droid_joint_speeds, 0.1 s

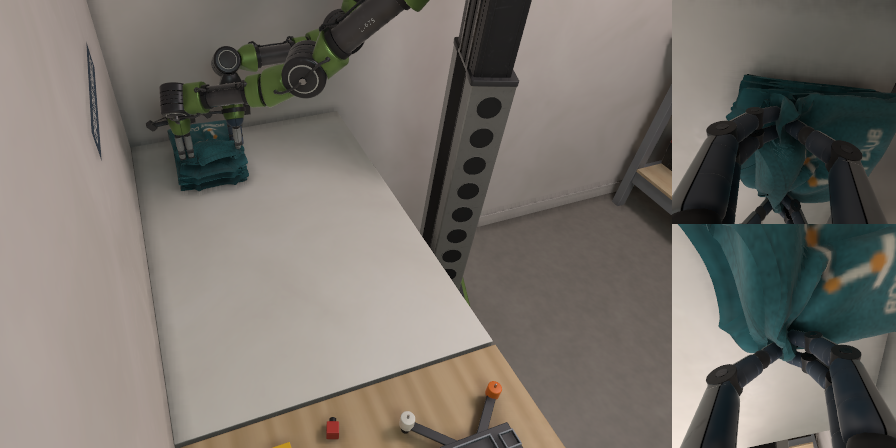R joints -21 23 68 34 -87 96, 557 16 893, 2 -9 -100, 25 -96 9, 0, tips 0 -8 142, 12 11 146, -12 7 144. L joints -7 39 39 46 -64 100, 697 63 894, 3 -9 -100, 32 -94 9, 3, tips 0 9 143, 12 -11 145, -12 -10 145. Torso joints 747. Base. Camera 305 1298 1791, -3 -72 -69, -100 1 2

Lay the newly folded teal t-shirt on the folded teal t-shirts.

[0.00, 0.01, -0.03, 0.00, 0.02, -0.01, 1.00, 0.000, -0.031, 0.018, 0.000, 0.027, 0.012, 0.000, 0.023, 0.016, 0.01, 0.00, -0.04, 0.01, 0.02, -0.04, 1.00, 0.000, 0.031, 0.016, 0.000, -0.020, 0.013, 0.000, -0.023, 0.014, 0.000, 0.000, 0.000, 0.00]
